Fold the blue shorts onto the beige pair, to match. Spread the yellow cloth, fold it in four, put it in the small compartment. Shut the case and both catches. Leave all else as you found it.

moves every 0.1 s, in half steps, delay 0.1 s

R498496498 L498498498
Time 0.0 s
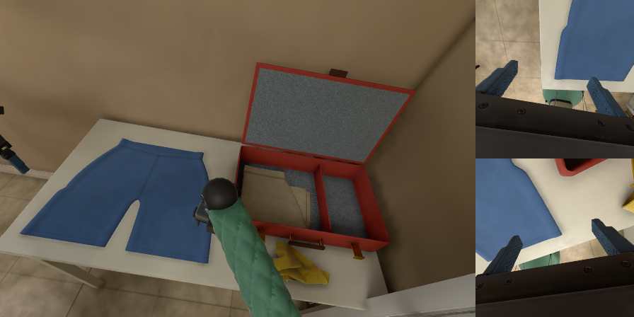C549 R503669316500600500596500470110e552631201 L345648350500600500596500471110e227609307

R498494498 L498494498
R500484498e496490511 L500484498e508490507
R500470498e496474511 L500470498e508474507
R498456498e496462511 L500456498e508462507
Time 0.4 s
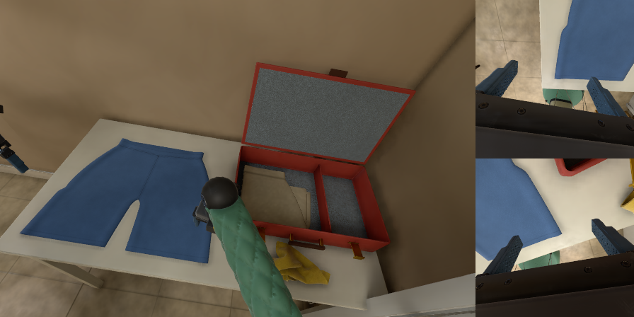C549 R503666316500600500596500471110e552628201 L345645350500600500596500471110e227606306

R498446498e497460513 L497446497e508460507
R498448498e497462513 L498448498e510462508
R498452498e497462513 L498452498e510462508
R500460498e497464513 L500462498e508464508
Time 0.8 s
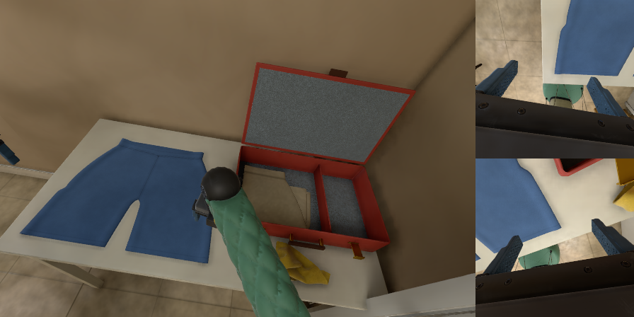C549 R503657316500600500596500471110e552621201 L345636350500600500596500471110e227600306

R500454498e496458511 L500456498e508460507
R498456498e496462511 L498456498e508462507
R498458498e497466513 L498458498e508466507
R498460498e497466513 L498462498e508466508
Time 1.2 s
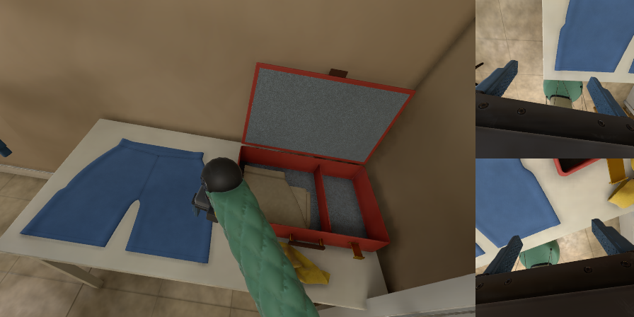C549 R503649316500600500596500471110e552613201 L345627350500600500596500471110e227591306

R500456498e497460513 L500458498e508462508
R500454498e496458511 L500454498e508458507
R498456498e497462513 L499456496e508462507
R497458497e497466513 L497458497e508464508
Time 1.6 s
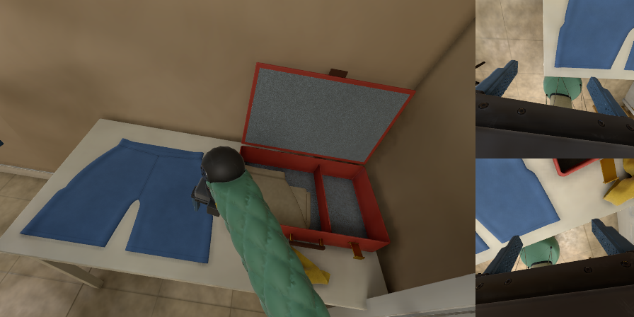C549 R503640316500600500596500471110e552604201 L345619350500600500596500471110e227582306

R498456498e497460513 L498456498e508460508
R500460498e496458511 L498460498e508460508
R498470498e496468511 L498472498e508468508
Re497486513 L498488498
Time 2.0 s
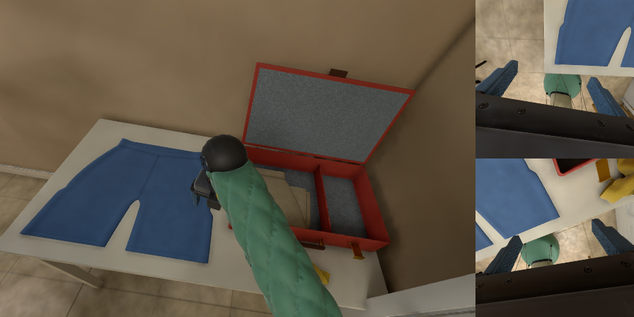C549 R503632316500600500596500471110e552596200 L345611350500600500596500471110e227574306

hold
hold
hold
hold
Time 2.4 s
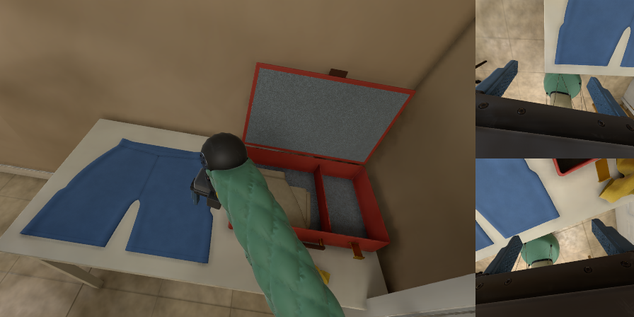C549 R503632316500600500596500471110e552594200 L345610350500600500596500471110e227572306

hold
B503497500
B508491500
B514485500
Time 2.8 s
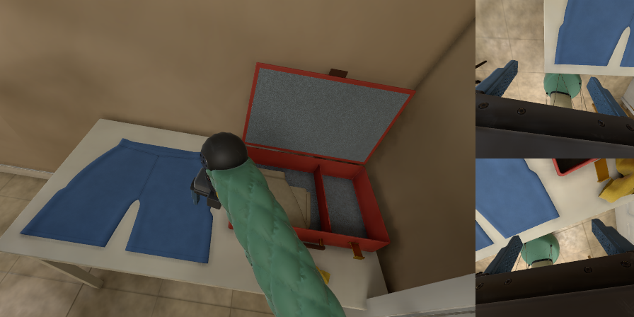C549 R504631316500600500596500470110e553594201 L345610350500600500596500471110e227572307

R506502501 B520479500
B525473500
L503496497 B529468500
B531466499
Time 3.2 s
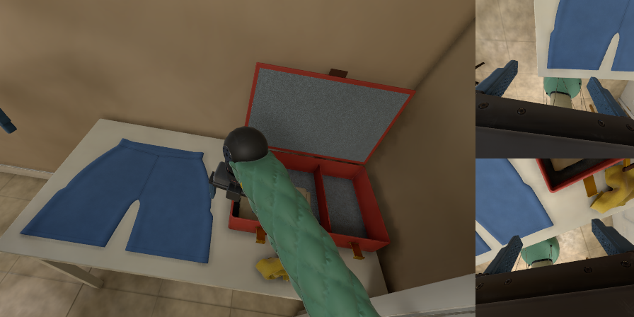C549 R516632323500600500596500471110e563594206 L357611357500600500596500471110e238572312

B532466499
B533465500
B531467500
B527471499
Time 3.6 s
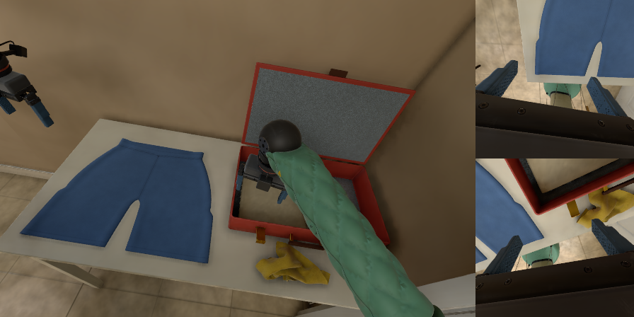C549 R536632332500600500596500470110e584593216 L377610366500600500596500471110e259572322

B523475499
B518481500
B512487500
hold
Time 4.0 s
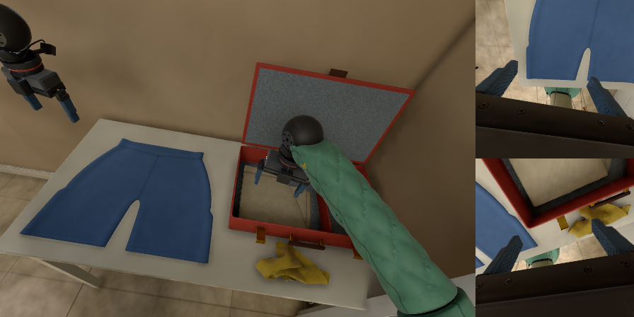C549 R546632336500600500595500470110e593593220 L387610370500600500596500470110e268572326

hold
hold
R481498498500500500460 L499502506500500500460
R467504497500498500460 L505508515500498500460
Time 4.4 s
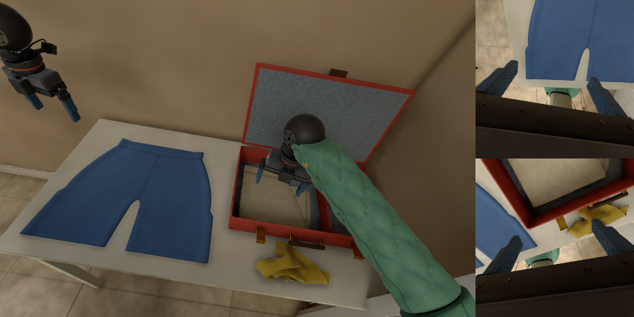C549 R546631336500600500595500470110e595593220 L387610370500600500596500470110e270572327

R454504496500496500460 L504512520500498500460
R450502495500496500460 L500512518500498500468
R441498493500498500478 L498512517500496500500
R437498491500498500500 L498512517
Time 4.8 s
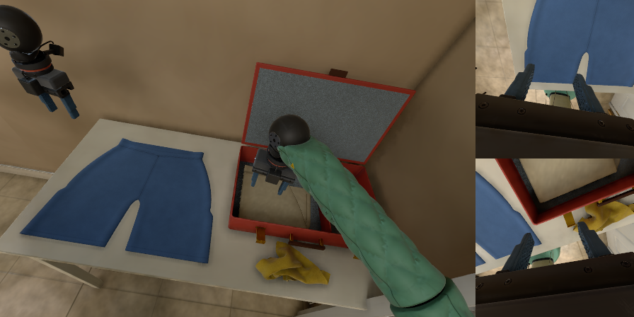C549 R535633335500600500596500472049e594594224 L389613375500600500596500472048e271573329

R435500492500496500500 L500514520500496500500
R433504492500496500500e486496540 L501516522
R429504493500496500500e485492542 L501518524502496500500
R426504492500496500500 L501518524502496500500
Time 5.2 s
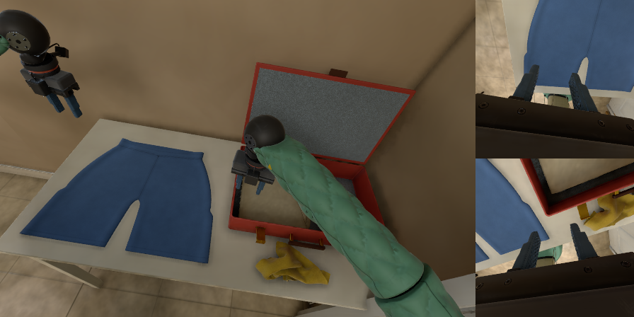C549 R523634334500600500597500475048e592593229 L389616379500600499597500474049e273574330

R420506491500494500500 L501520524500496500500
R420506491 L503520524500496500500
R416508492500496502500 L503520524e518508515
R416508492500494502500 L501522524502496500500e520504514
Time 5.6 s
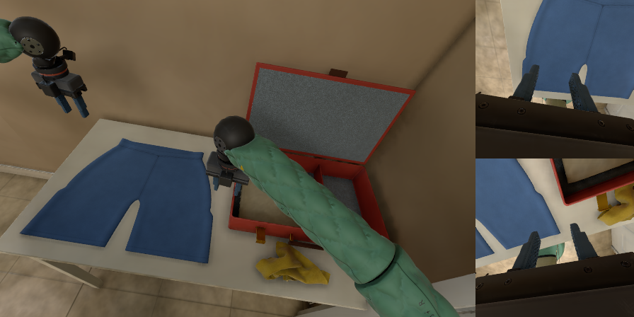C549 R506635333501600500597499478048e589592237 L389621385500600500597500477049e274576332

R412510491500494500500 L502524526502496500500
R412510491500496500500 L502526526500496500500
R406512492500496500500e464502569 L502528526500496500500
R406512492500494502500e462498568 L504528526500494500500
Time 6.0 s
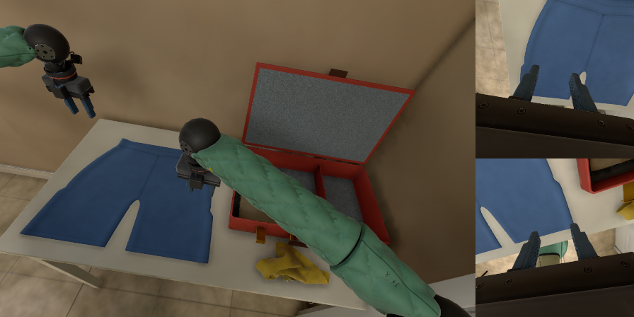C549 R488638331500600500598499481048e584592248 L390627391500600499598500480049e276577333

R404512492500494502500e458502571 L504528526502494500500
R406512490500494500500e453504574 L504530526502496500500
R402514491500494500500e447506577 L503530524500496500500
R402516493500494500500e445506576 L503530524500496500500
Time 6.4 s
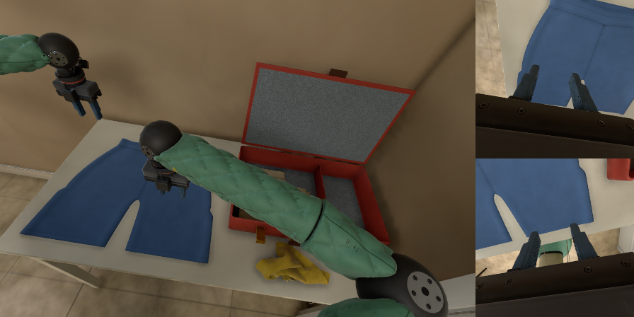C549 R468641330501600500599499486048e576591262 L390634397500600500599500483049e279580335

R402516493e443506574 L503532524502494500500
R400514491500496502500 L503532524502494500500
R400514491 L505532521
R395518490 L507532521500496500500
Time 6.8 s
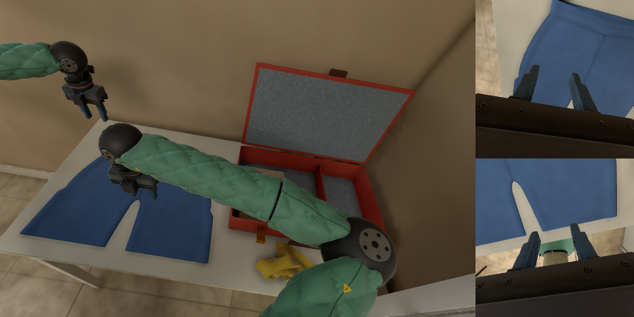C549 R444646329500600500599500489048e560591281 L391642403500600500599500487049e282583338

R394518493 L505534521
R394518495e416510572 L505534521
R392520493e413506568 L505536521
R394520493e410514565 L504536520e524518515
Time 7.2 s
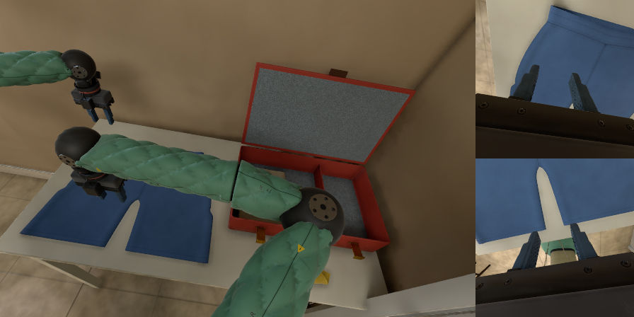C549 R425650329500600500599500489048e548592292 L391649408500600500599500489049e284586340

R396522492 L504536518e524518515
R400522493 L504534518e524520515
R402524493 L504538518e524524515
R403524495 L506538517
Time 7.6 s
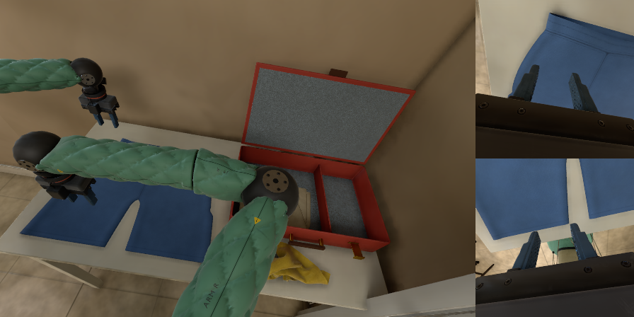C549 R400656327500600500599500489048e524594307 L392659413500600500599500489049e287590342

R409526496 L503536516
R411528495 L503536516
R417530496 L503538514
R423530496 L505536513
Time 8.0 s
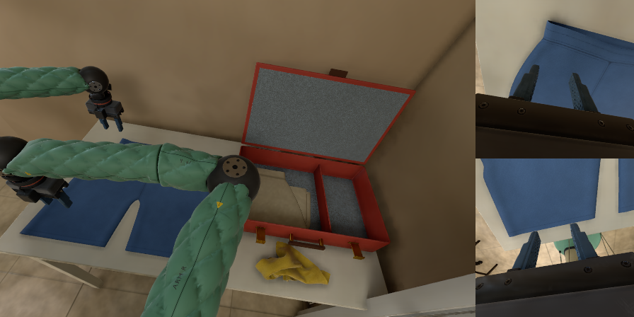C549 R383661327500600500599500489048e510597313 L392666416500600500599500489049e289593343

R430530497 L505534511
R434530496 L505534511e523518511
R442532496 L503532512
R448534497 L502530510
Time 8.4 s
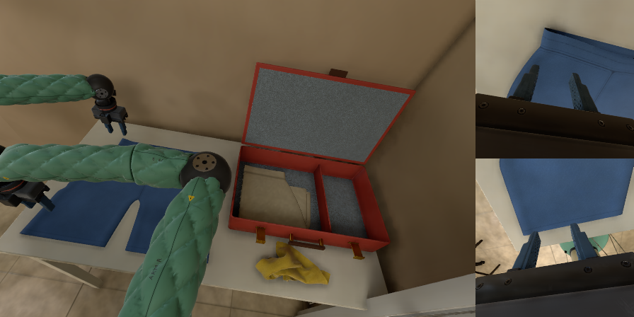C549 R367669327500600500599500489048e492603319 L393675420500600500599500489049e293596345

R452538496 L502530510
R456544497 L502528510
R461546498 L504526507
R467548497 L503524505
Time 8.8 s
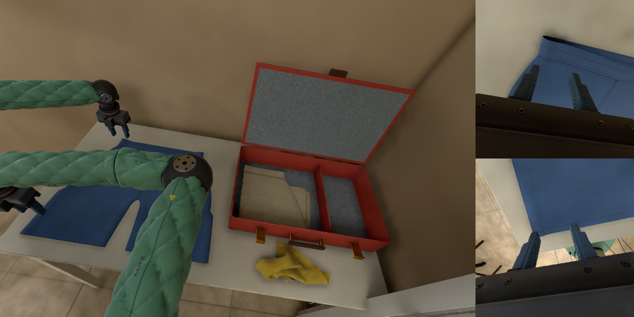C549 R359677327500600500599500489048e484607320 L393682422500600500599500489049e294599346

R471542498 L501522504
R475538497 L501520504
R485522497 L502510502
R496506499
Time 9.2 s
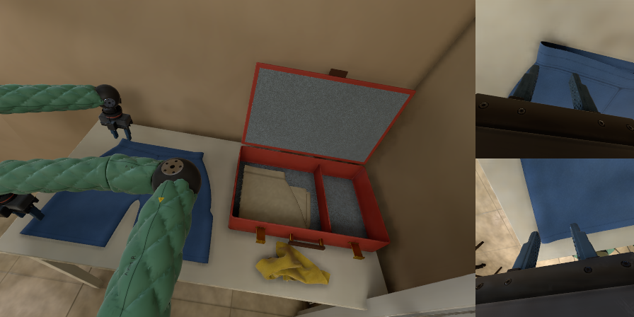C549 R352687327500600499599500489048e477612321 L393687423500600500599500489049e296602347

hold
L502496498
hold
hold
R501496496 L501494496
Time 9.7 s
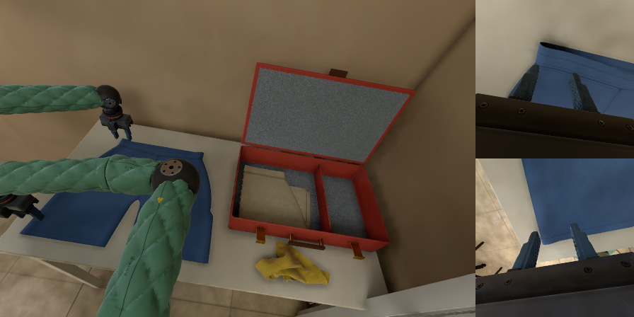C549 R352687327500600500599500489048e477613321 L393687423500600500599500489049e296603347

R501494496
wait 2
R502496498 L502496498
hold
R502504498 L502502498
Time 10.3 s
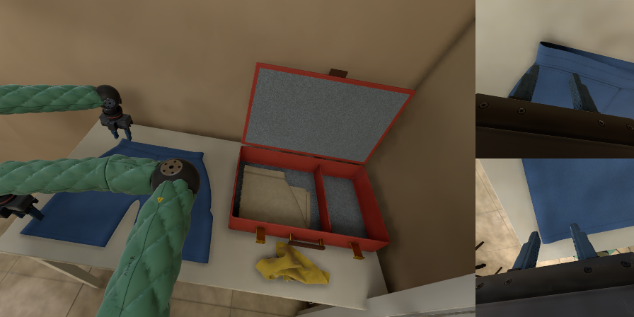C549 R352687327500600500599500489048e477613321 L393687423500600500599500489049e296602347

R502514498 L503514497
R503526497 L505526497e518520508
R503534497 L505534497e520520508
R503536497 L505534497
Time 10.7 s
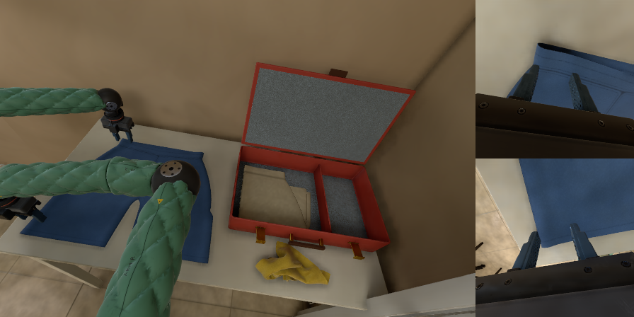C549 R353691327500600500599500489048e477615321 L394691423500600500599500489049e296604347

R502532498 L505532495
R502518500502502500500 L503518497
R502508498 L502506498502500500500
hold
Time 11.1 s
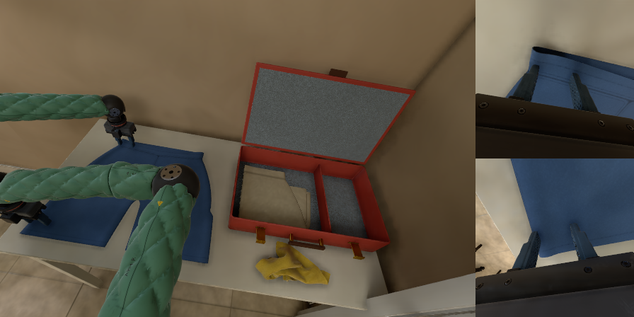C549 R353697327500600500599500488048e476618321 L395697423500600500599500489049e298607348

hold
hold
R502498498 L502498498
R502500498 L502502498
R502502498 L502502498
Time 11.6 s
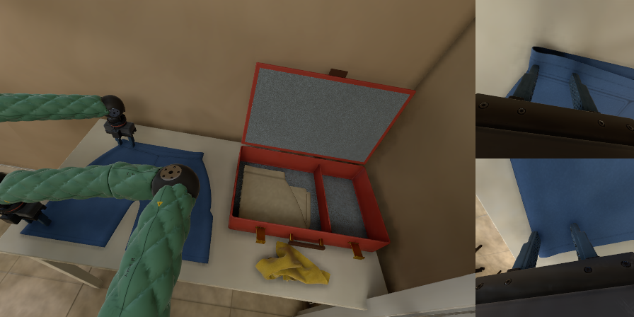C549 R353697327500600500599500488048e476618321 L394697423500600500599500489049e298607348

R502504498 L502502498
L502502498
R500502498 L502504498
R500502498 L502504498
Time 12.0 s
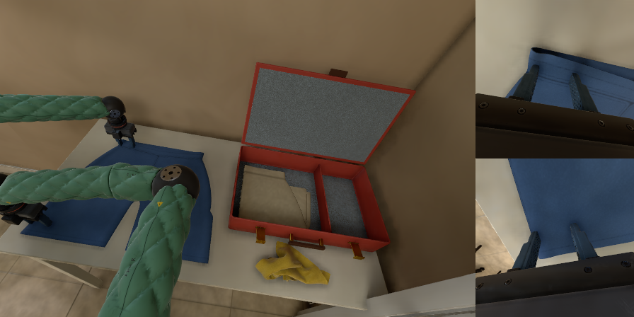C549 R353698327500600500599500488048e476619321 L395698423500600500599500489049e298607348

R502504498
R502504498500500500497
R500502498500500500490 L501504496
R500502498500500500490
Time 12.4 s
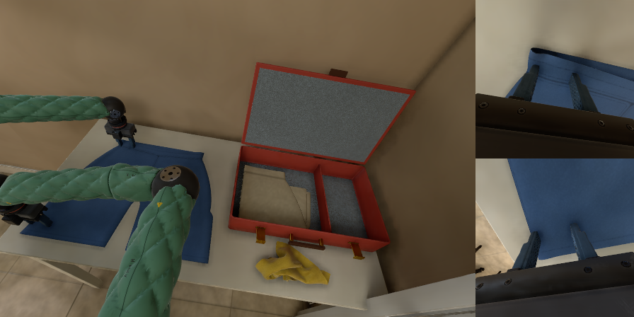C549 R353699327500600500599500488048e476619321 L395699423500600501599500489048e298608348

R502502498500500500509
R502502498
hold
hold
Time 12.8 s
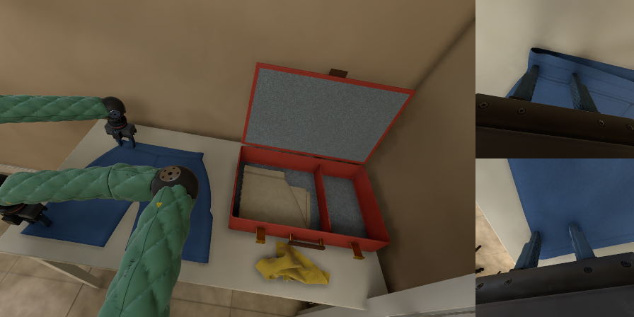C549 R353699327501600500599499488048e476619321 L395699423500600501599500489048e298608348

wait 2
R503502497500500500497 L503502497500500500497
R508502498 L507502496
R512502497500500500497 L511502495
R516502497 L513502495500500500497
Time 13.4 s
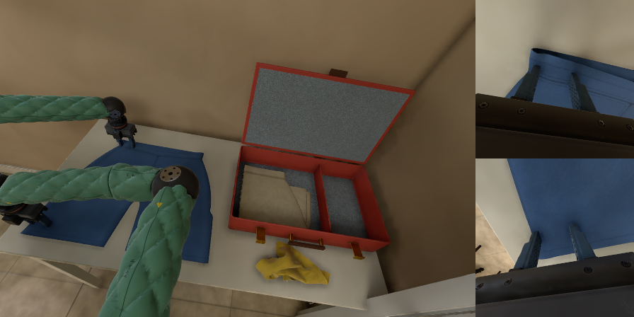C549 R353699327501600500599499488045e476619321 L395699423500600501599500489046e299608348

R516502497500500500497 L515502495
R515502495 L513502495500500500497
R513502495500500500497 L513502495
R513502495 L513502495500500500497
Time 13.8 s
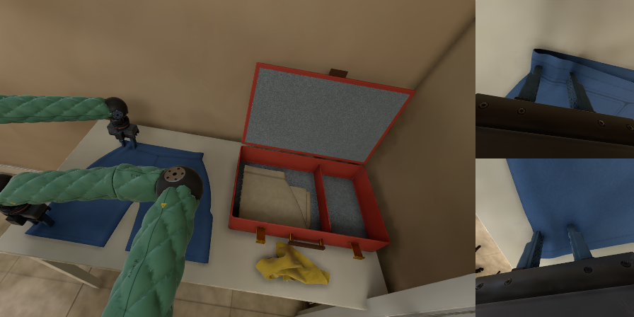C549 R356699327500600500599500488040e479619320 L397699423500600501599500489040e300608349

R511502495500500500497 L513502495
L509502496500500500497
R503502497500500500497
L502502498500502500497
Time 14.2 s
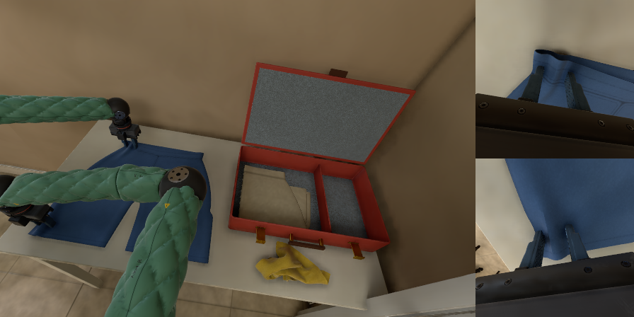C549 R358699326500600500599500488031e481619320 L399699422500600501599500489034e302608349

R502502498500500500497
L502502498500500500497
R502502498500500500497
L502502498500500500497
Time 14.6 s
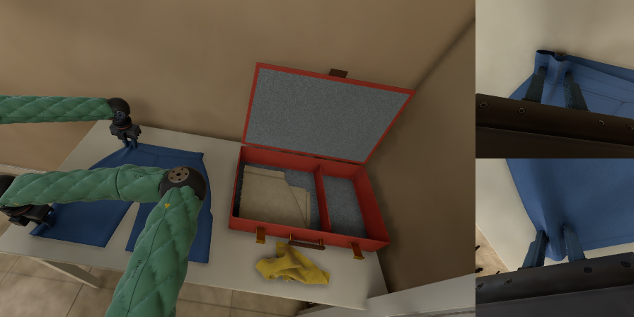C549 R358699326500600500599500488026e481619320 L400699422500600501599500488029e302608349

R500502498500500500497
L501500496500500500497
R502502498500500502497
L502502498500500500497
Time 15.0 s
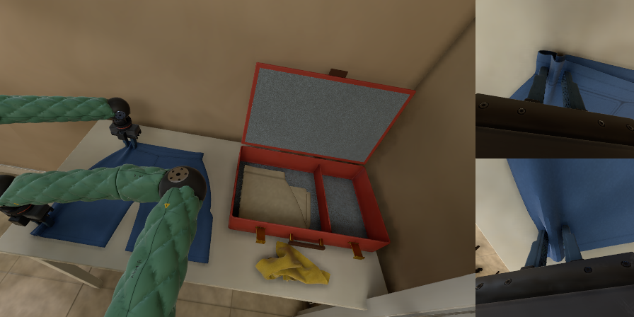C549 R358699326501600500599499488023e481619320 L400699422500600500599500488024e302608349

R502502498500500500497
L502500498500500500497
R500502498500500500497
R500502498500500500491 L500502498500500500491
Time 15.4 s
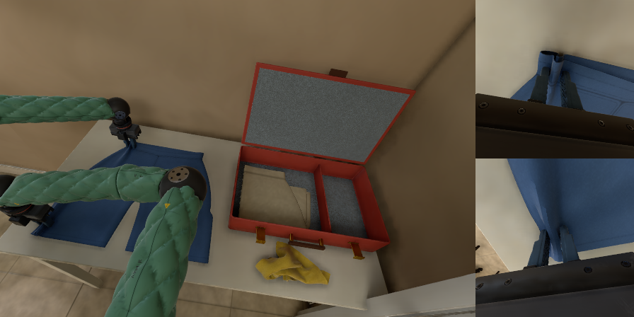C549 R358699326501600500599499488018e481619320 L400699422500600500599500489019e302608349

R501502496500500502492 L500502498500500500491
R501502496500500502494 L502500498500500500494
R500502498500500500494 L502500498500500500494
R500502498500500500495 L502502498500500500494
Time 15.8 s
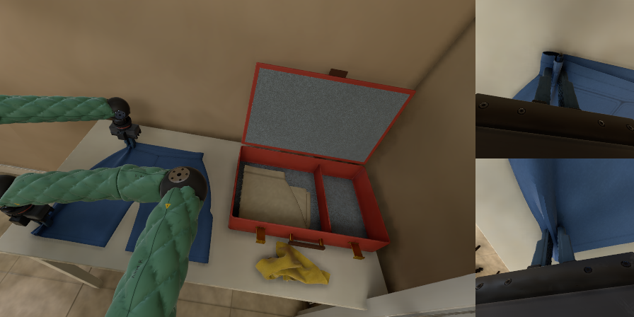C549 R358699326500600500599500488011e481619320 L400699422500600500599500489012e302608349

hold
R501500496 L502500498
hold
L502502498500502500490
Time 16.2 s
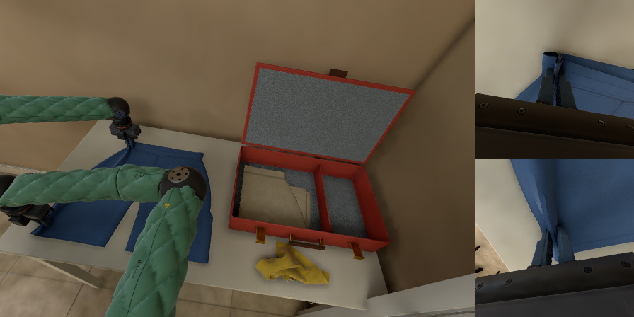C549 R358699326500600500599500488011e481619320 L400698422500600500599500489006e302608349

R501502496
L502500498502500500500
hold
hold
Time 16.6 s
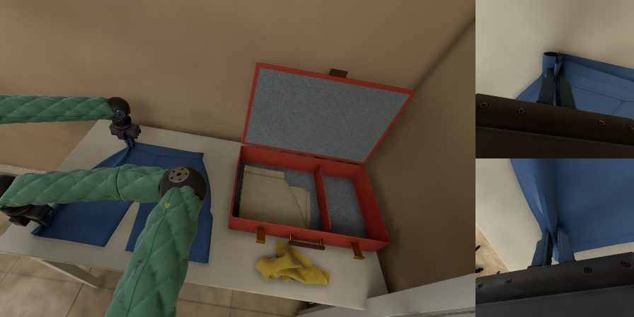C549 R358699326500600501599500488011e481619320 L399698422500600500599500488005e301608349

R503488497500498500500 L503494497
R505472497498498500500 L503488497498500500500
R509456496 L505478497
R513446493 L509468496
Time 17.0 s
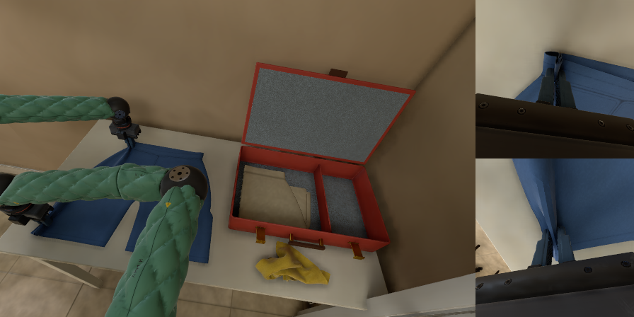C549 R358697327500600500599500489010e482618320 L400698422500600500599500488005e301608349

R519434494 L513460495
R527422494 L517454494
R538416494 L521452495
R546416494 L525452494
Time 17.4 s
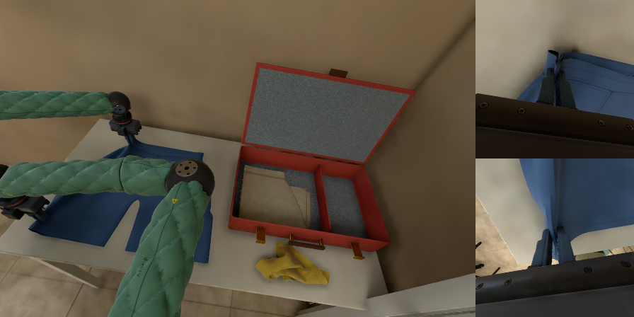C549 R362684326500600500599500489010e487610320 L402691422500600499599500488005e302606349

R553420490e526482496 L528454496e529486510
R557424489e552466486 L530456495e533482511
R559430491 L532460495e535488511
R561432491 L535460492e535496511
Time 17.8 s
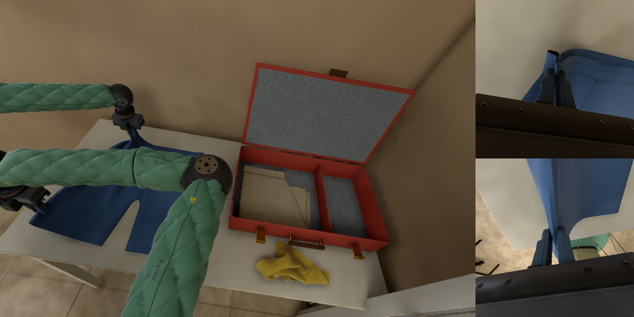C549 R373667325500600500599500489010e498602318 L407682421500600499599500488005e305601350

R565436490 L535462492
R568438491 L536462494
R570442491 L538468494
R570446491500500500500 L539468493500500502500
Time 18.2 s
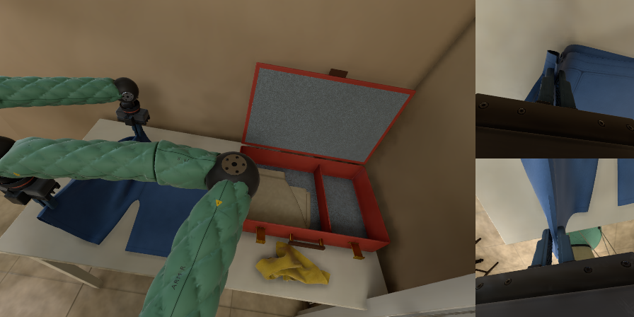C549 R386654323500600500599500489010e511594313 L415675420500600499599500488005e310598352

R573450488501500504500 L541470493501500506500
R577452487500500510500 L543472492502500510500
R579460489501500512500e594508451 L543476492503500514500
R584464490501500512500e598510444 L545478492503500514500
